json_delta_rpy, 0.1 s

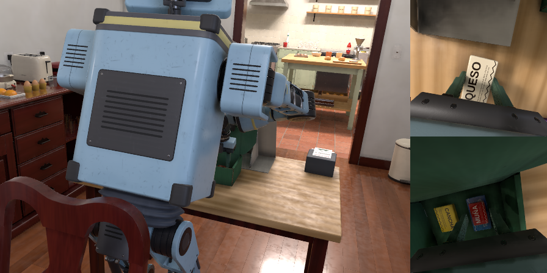R 431 -67 48, 17 1 -99, 3 -100 -1, 49. L 596 247 23, -2 -17 -99, -100 9 1, 54. Base. Camera -888 -442 619, 90 31 -32, 34 -94 5

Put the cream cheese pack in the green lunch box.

{"right": {"position": {"x": 0.1, "y": 0.0, "z": 21.3}}, "left": {"position": {"x": 0.0, "y": -0.2, "z": 16.1}, "grip": 0.44}}
